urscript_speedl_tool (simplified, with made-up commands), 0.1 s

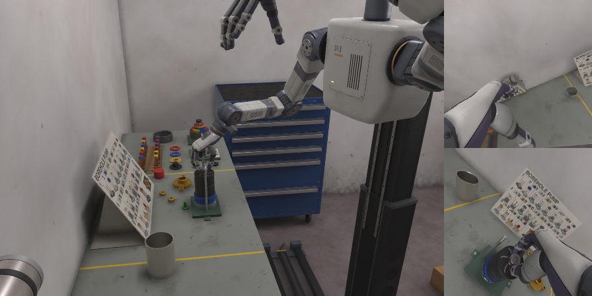R -73 614 1276, 0 100 -1, -96 0 -29, 19, tips 15 28 124, 24 62 126, 6 63 125, -10 41 58, -21 41 52. L 61 92 761, 0 100 0, 93 0 38, 96, tips 15 12 123, 21 -106 124, 4 -106 125, -13 -107 122, -28 -104 102. Base. Camera 1589, 0 39 92, 100 1 0

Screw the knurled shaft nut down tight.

right: speedl(in_tool([0.000, 0.000, 0.000, 0.01, -0.01, 2.13]), a=5)
right: rq_move(243)
right: set_thumb([0.000, 0.000, 0.000])
right: set_index([0.000, 0.000, 0.000])
right: set_middle([0.000, 0.000, 0.000])
right: set_ring([0.000, 0.000, 0.000])
right: set_little([0.000, 0.000, 0.000])
left: speedl(in_tool([0.000, 0.000, 0.000, 0.00, 0.00, 0.00]), a=5)
left: rq_move(0)
left: set_thumb([0.000, 0.000, 0.000])
left: set_index([0.000, 0.000, 0.000])
left: set_middle([0.000, 0.000, 0.000])
left: set_ring([0.000, 0.000, 0.000])
left: set_little([0.000, 0.000, 0.000])
set_base([0.000, 0.000, 0.00])
